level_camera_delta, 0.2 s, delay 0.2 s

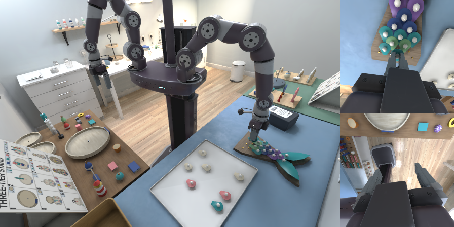R -433 389 884, 0 100 0, -83 0 56, 94. L 390 619 609, 1 100 0, -72 0 -69, 12. Base. Camera 1489, -4 58 81, 100 8 0

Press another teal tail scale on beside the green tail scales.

R500500500 L499518500500500500488 B500500500
